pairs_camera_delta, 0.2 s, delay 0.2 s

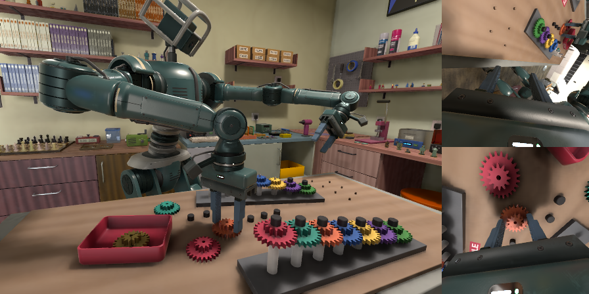R 13 158 457, -1 98 21, -79 -14 60, 46. L 362 -11 780, -61 78 -16, -65 -60 -46, 60. Base. Camera 278, 2 -98 -20

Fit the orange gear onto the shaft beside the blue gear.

R: position x=+0 y=+0 z=+0 grip=-46 | L: position x=+0 y=+0 z=+0 rotation rx=+0.1 ry=+0.1 rz=+0.0 | base forward=+0 left=+0 turn_left=+0.0
